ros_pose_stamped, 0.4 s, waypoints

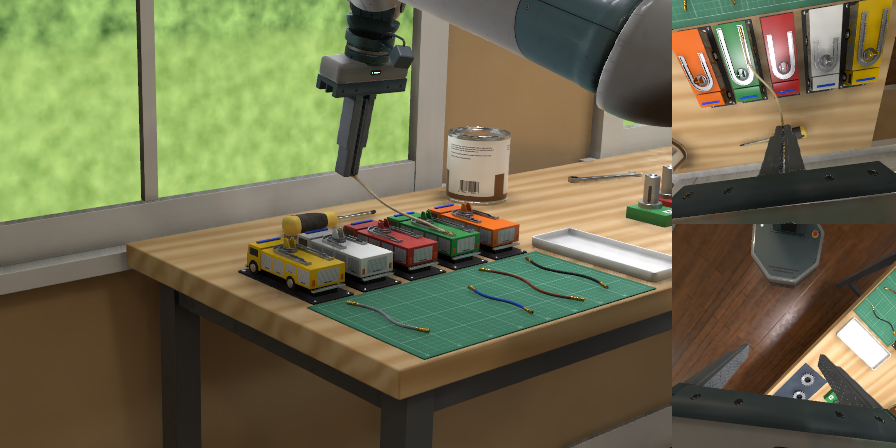R 599 66 1065, 0 0 -100, 0 100 0, 128. L 546 755 936, 11 18 -98, -83 55 1, 4. Camera -990 296 1279, 92 28 -26, 30 -95 2
right_pose: {position: {x: 0.5991, y: 0.0662, z: 1.0648}, orientation: {x: 0.000, y: -1.000, z: 0.001, w: 0.000}}
right_gripper: {position: 0.1280}
left_pose: {position: {x: 0.5461, y: 0.7546, z: 0.9358}, orientation: {x: -0.470, y: 0.876, z: 0.053, w: 0.093}}
left_gripper: {position: 0.0037}

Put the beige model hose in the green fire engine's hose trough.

right_pose: {position: {x: 0.5989, y: 0.0663, z: 1.0648}, orientation: {x: 0.000, y: -1.000, z: 0.000, w: 0.000}}
left_pose: {position: {x: 0.5729, y: 0.7465, z: 0.9295}, orientation: {x: -0.470, y: 0.876, z: 0.052, w: 0.096}}
left_gripper: {position: 0.0000}
